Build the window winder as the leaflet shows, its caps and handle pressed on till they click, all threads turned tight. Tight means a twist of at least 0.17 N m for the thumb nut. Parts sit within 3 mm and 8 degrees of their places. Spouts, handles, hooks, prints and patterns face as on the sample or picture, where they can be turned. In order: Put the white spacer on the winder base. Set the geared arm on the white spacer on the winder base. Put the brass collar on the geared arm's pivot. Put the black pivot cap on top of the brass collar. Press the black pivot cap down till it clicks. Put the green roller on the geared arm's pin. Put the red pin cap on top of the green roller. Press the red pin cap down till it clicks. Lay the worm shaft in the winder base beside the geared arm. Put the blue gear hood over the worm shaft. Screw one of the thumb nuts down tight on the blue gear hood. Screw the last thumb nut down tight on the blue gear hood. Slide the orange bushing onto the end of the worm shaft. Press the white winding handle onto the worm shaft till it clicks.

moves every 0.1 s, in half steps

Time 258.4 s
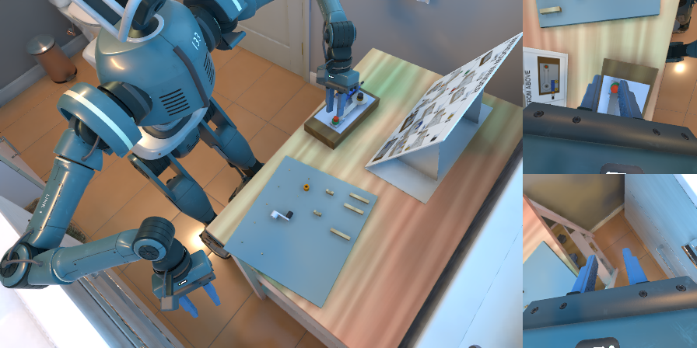C559 R445684278522589460410503457041e361655296 L528693408496592460430525567028e519642504

L440510372465452531500
L438516374467454533500e530538437
L439524378467456537500e524546431
L441534384469458537500
L451544401473466535500
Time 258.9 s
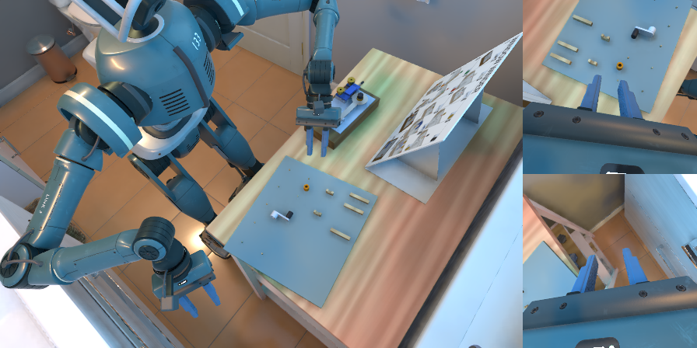C559 R445684278522589460410503457041e361655296 L512697375492574433404513526028e526653487

L462554425477474527500
L475554451485482520500
L487546476492490510500
L496530490
hold
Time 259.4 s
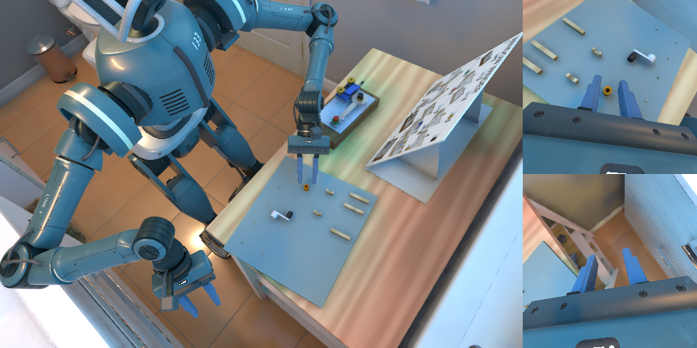C559 R445684278522589460410503457041e361655296 L506709363491564424401500511028e523666479

L502504500
hold
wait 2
L498510502
L498518502500502500500
L498526502
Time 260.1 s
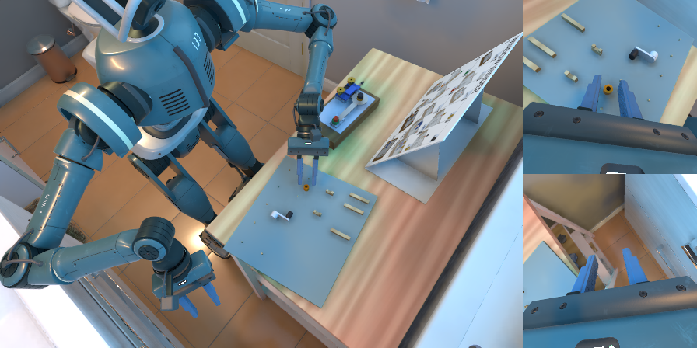C559 R445684278522589460410503457041e361655296 L506711364491564424401501512028e523667479

L498526500
L498526500
L500522500
hold
L500504500
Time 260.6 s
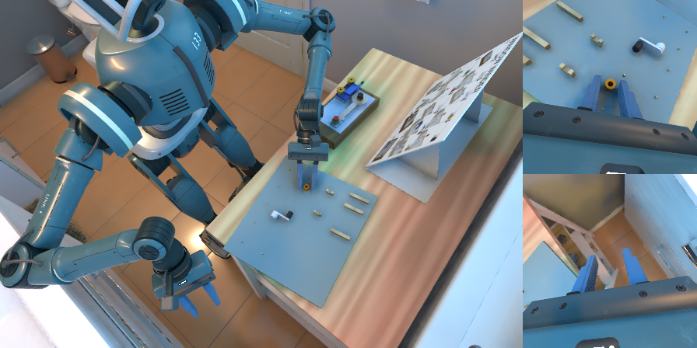C559 R445684278522589460410503457041e361655296 L506717364491564424401500512028e522670479

hold
L500500500500500500472
hold
hold
hold
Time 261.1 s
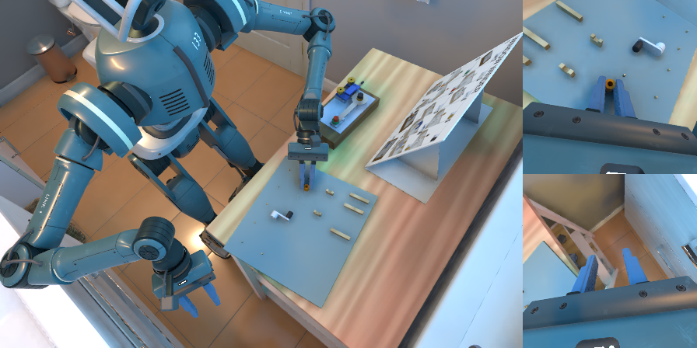C559 R445684278522589460410503457041e361655296 L506717364491564424401501513014e522670479

hold
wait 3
L500486500e506488500
L502472500
L502454502500498502500
L504440506502496506500
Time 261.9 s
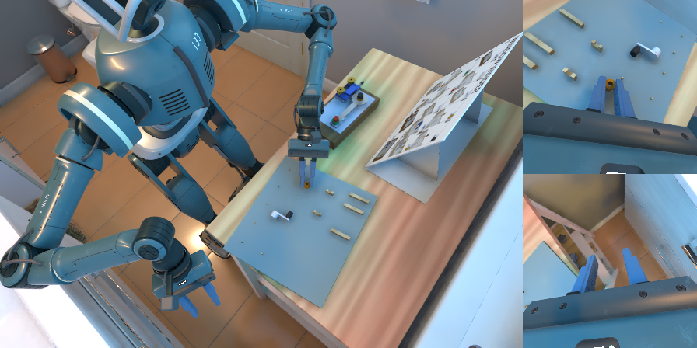C559 R445684278522589460410503457041e361655296 L506712364491564424401500512014e523667480

L515432522506490516500
L529432543509482528500
L540438565515470544500
L550446581518462557500
L557456594522456563500
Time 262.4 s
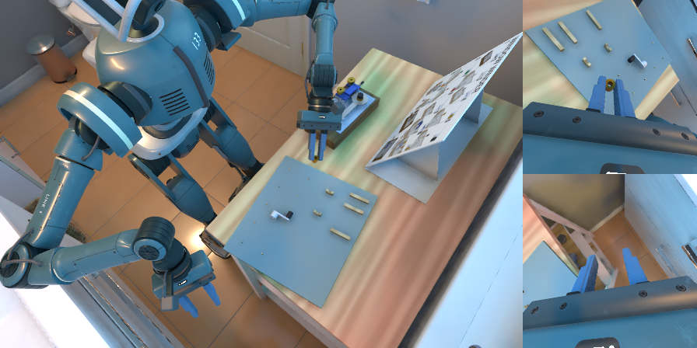C559 R445684278522589460410503457041e361655296 L514695377486568428405470490014e523655492

L561468600524452565500
L563476602526450565500
L563484602528450565500
L563490602530450563500
L561496604532448561500
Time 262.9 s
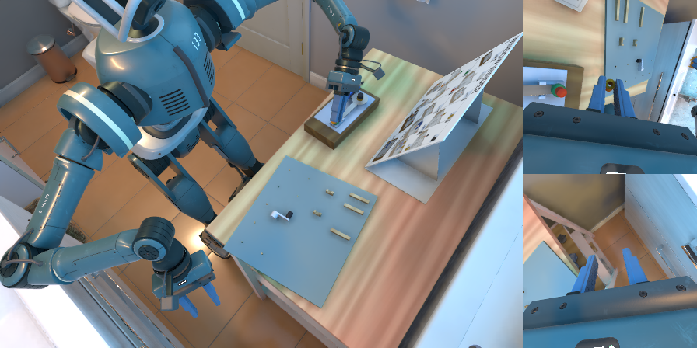C559 R445684278522589460410503457041e361655296 L530689404475572436450433444014e515645508

L561502604534448559500
L561506604534448559500
L563512604536448557500
L563518606538446555500
L561524604540446553500
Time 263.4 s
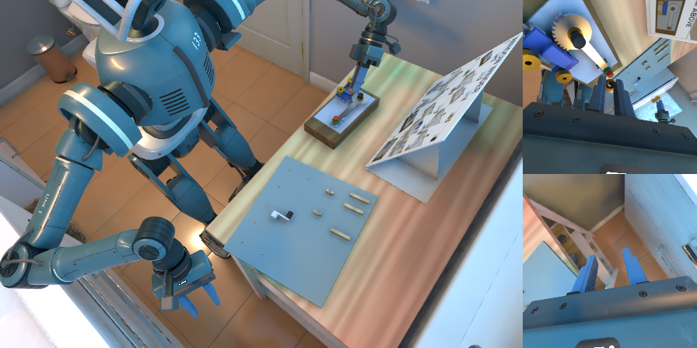C559 R445684278522589460410503457041e361655296 L546691431465575444519447417014e511642513

L559532604543448551500
L555542596541452545500e521504479
L550550583537458539500e519508475
L540554565529466529500e523518471
L527558547523476521500
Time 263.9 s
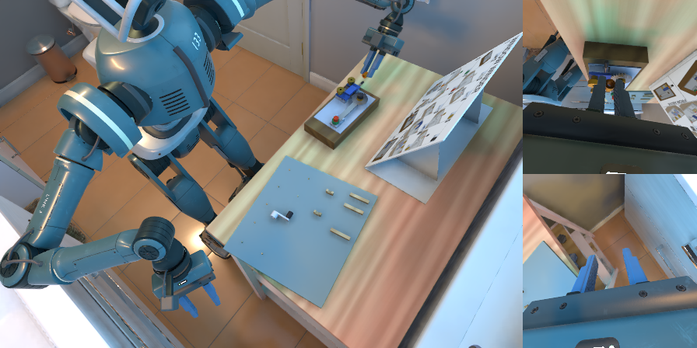C559 R445684278522589460410503457041e361655296 L559701455456576452566491426014e515644508

L515552526514488510500
L508540512506494504500
L502522504
hold
hold
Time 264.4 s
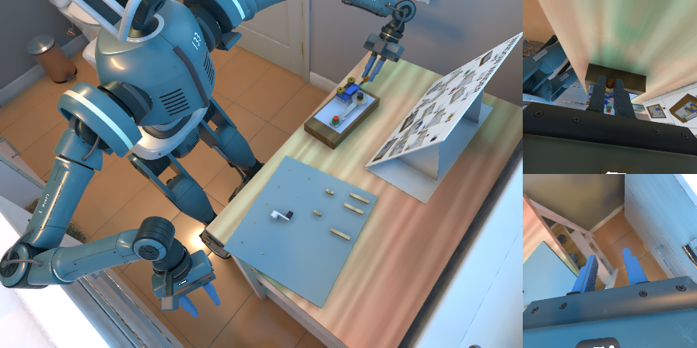C559 R445684278522589460410503457041e361655296 L562709458455576454571499430014e517648505

hold
L498500498
L496498496500502500500
L494498494
L494498494500502500500
L492500494
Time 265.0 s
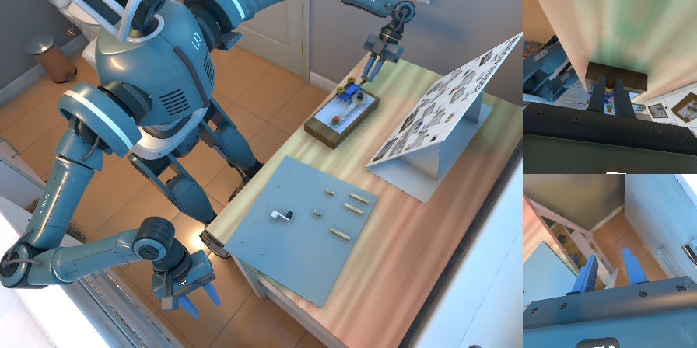C559 R445684278522589460410503457041e361655296 L561709457455576454570499429014e517647505

L492500492
L492500492
L492500492
L490500492
L490500492
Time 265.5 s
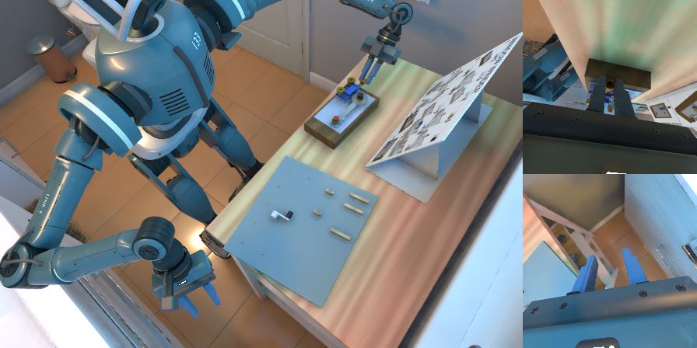C559 R445684278522589460410503457041e361655296 L558709455455577454570499429014e516647507

L490500492
L492500492
L492500492
L492500492
L492500492
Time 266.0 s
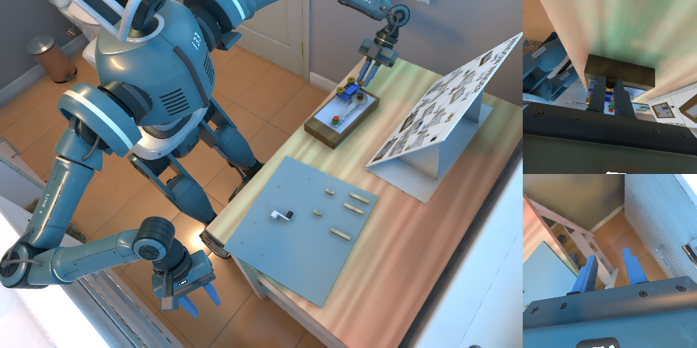C559 R445684278522589460410503457041e361655296 L556709453455577454570499429014e515646508

L490500492
hold
L498500498
hold
hold
L500500500500500500510
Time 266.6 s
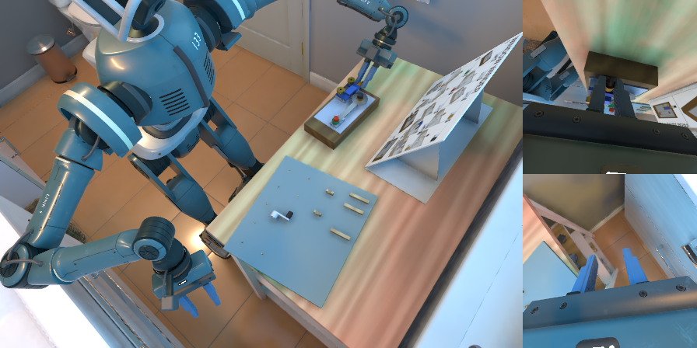C559 R445684278522589460410503457041e361655296 L555709452455576454570499429014e515646508

L500500500500500500508
hold
hold
L502496502
L508486506
L516474512
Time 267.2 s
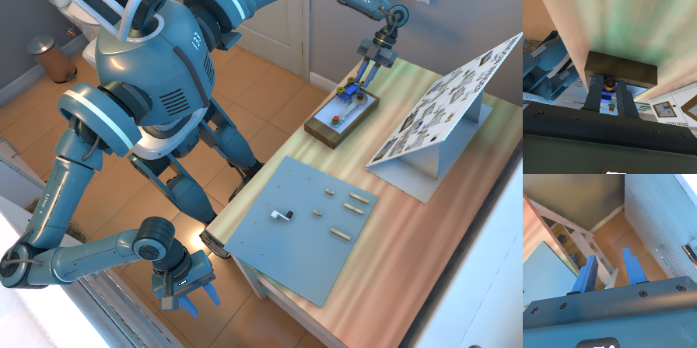C559 R445684278522589460410503457041e361655296 L556708453455576454570499429022e515646508

L518462517
L512454508500502496500
L491450480498508490500
L467452449495514482490
L448458420493518472500
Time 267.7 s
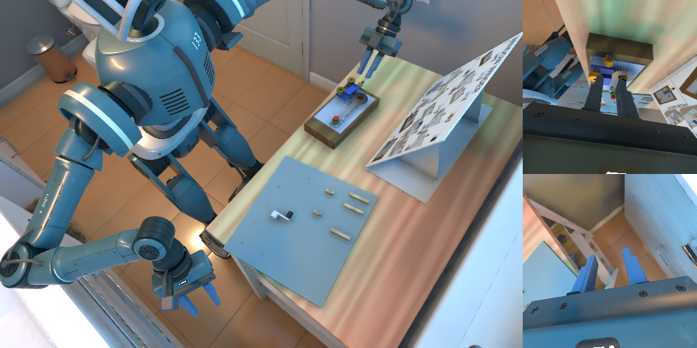C559 R445684278522589460410503457041e361655296 L555697450458579455566493425017e513643511

L437466404493522466500
L431474396493526462500
L431482392493528462500
L429488392495528462500
L429492392497530462500
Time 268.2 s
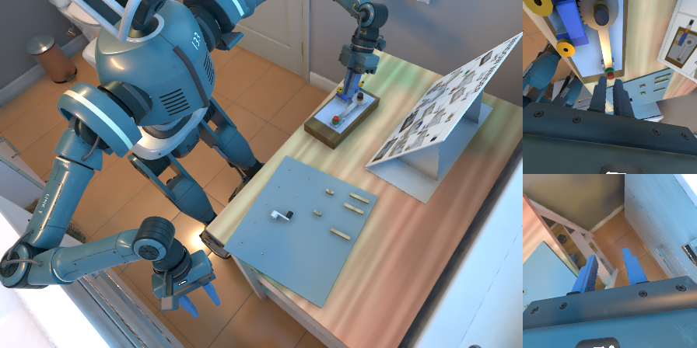C559 R445684278522589460410503457041e361655296 L538690423477588459541471414012e513641511

L431494392497530462500e542510443
L431496390499530462500
L431500392501530462500
L431504392503532462500
L433506392505532462500
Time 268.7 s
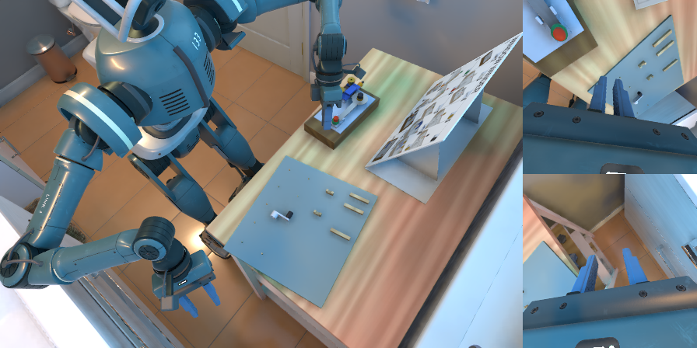C559 R445684278522589460410503457041e361655296 L520690394498593464504464407012e526646489

L433508392507532462500e538508347
L433512392507532464500e525500343
L433516394509532464500
L433520394511530464500
L431526394513530464500
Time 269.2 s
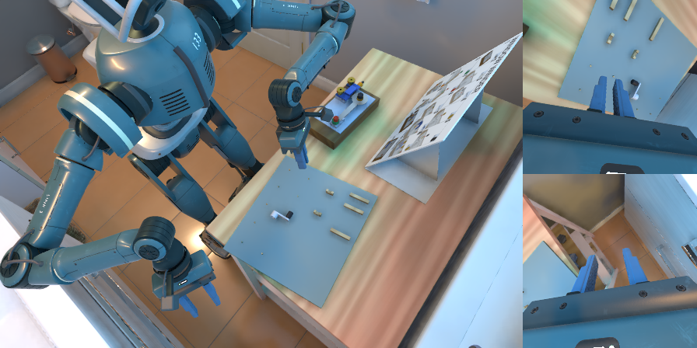C559 R445684278522589460410503457041e362655296 L502694366519593469467477408012e531647447

L433534398513530464500
L439540406513528468500
L450548423511524474500
L464552445509516482500e452512429
L479546471504510492500e471514463
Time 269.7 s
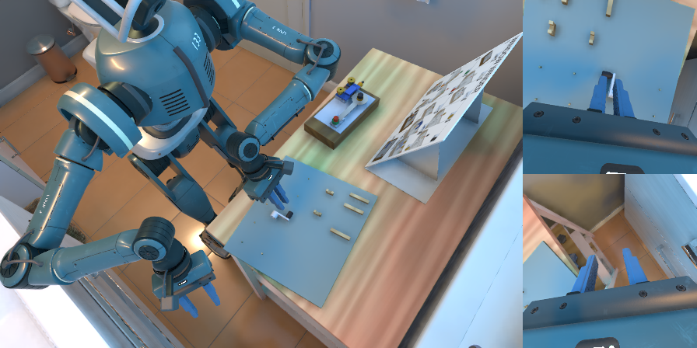C559 R445684278522589460410503457041e362655296 L488704344537589474445498417012e517649415

L490532488502504498500e486512486
L498516498e496504496
L500504500500500500500
hold
hold
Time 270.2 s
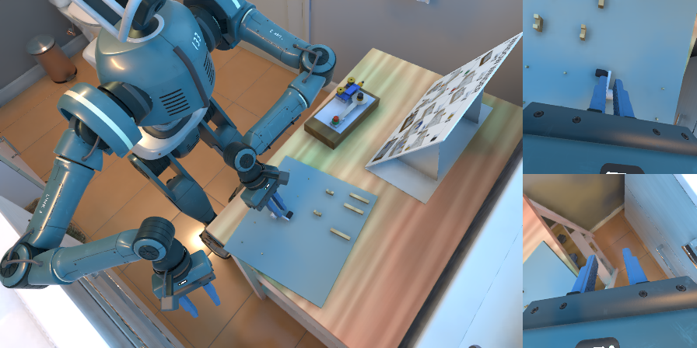C559 R445684278522589460410503457041e361655296 L487709342538589474443500418012e515650413

L500510500
L500520500
L500526502
L502526500
L502526500
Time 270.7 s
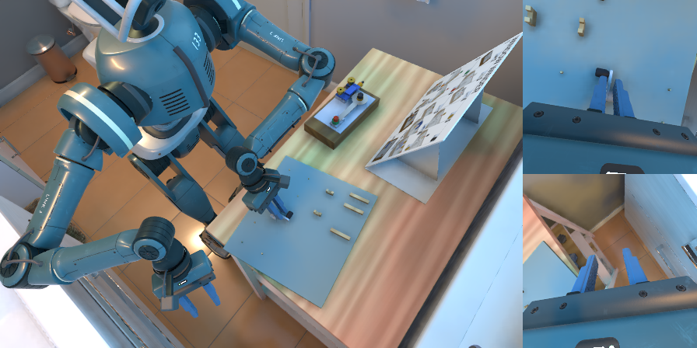C559 R445684278522589460410503457041e361655296 L487714343538589474443500418012e515652413

L500522500
L498512500
hold
hold
L500500500500500500488
hold
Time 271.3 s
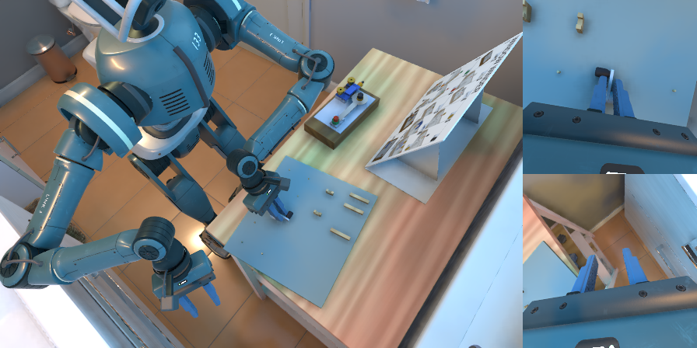C559 R445684278522589460410503457041e361655296 L487716343538589474443500418009e514654413

hold
hold
hold
hold
R500488500 L500486500
R504476504500498500500 L500472500
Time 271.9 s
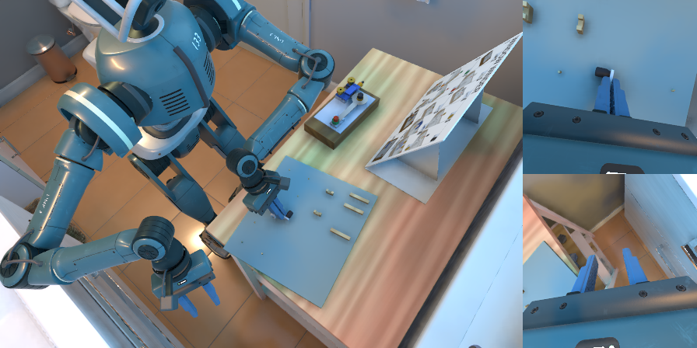C559 R445682278522589461410503457041e362655296 L487714342538589474443499418003e514653413

R513474524500492502500 L502456500
R529482551502484504471 L504444502
R544488579504476506500e568530490 L512428514502500502500
R557492602504468506500e578510484 L521418531504500506500
R563494614504464506500e583486480 L540418553508502510500
